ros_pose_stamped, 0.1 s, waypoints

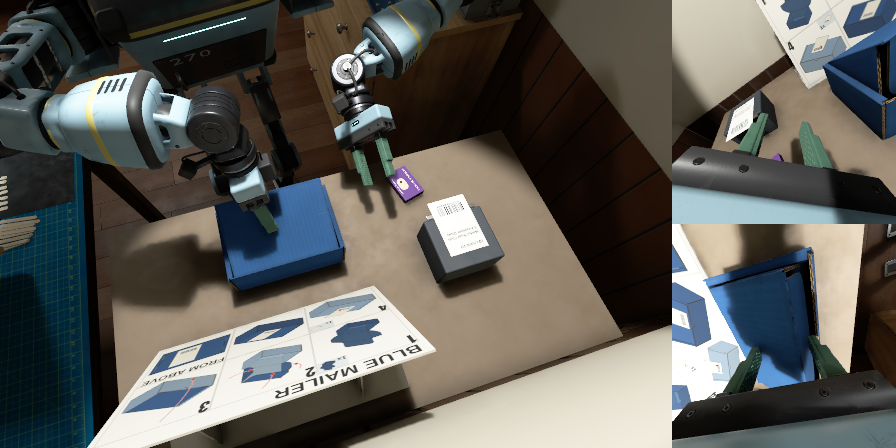R 564 -16 112, 29 11 -95, -95 10 -28, 65. L 568 209 99, 95 -10 -31, -29 -66 -69, 44. Base. Camera 888 -14 735, -37 15 -92, 39 92 0
right_pose: {position: {x: 0.5637, y: -0.0157, z: 0.1120}, orientation: {x: -0.668, y: 0.727, z: -0.061, w: 0.146}}
right_gripper: {position: 0.0653}
left_pose: {position: {x: 0.5682, y: 0.2086, z: 0.0991}, orientation: {x: -0.725, y: 0.357, z: -0.552, w: 0.203}}
left_gripper: {position: 0.0443}
base: {forward: 0.0000, left: 0.0000, turn_left: 0.000}

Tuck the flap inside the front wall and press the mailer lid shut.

right_pose: {position: {x: 0.5628, y: -0.0161, z: 0.1110}, orientation: {x: -0.670, y: 0.727, z: -0.055, w: 0.142}}
right_gripper: {position: 0.0645}
left_pose: {position: {x: 0.5883, y: 0.2477, z: 0.0971}, orientation: {x: -0.683, y: 0.465, z: -0.493, w: 0.272}}
base: {forward: 0.0001, left: 0.0000, turn_left: 0.000}
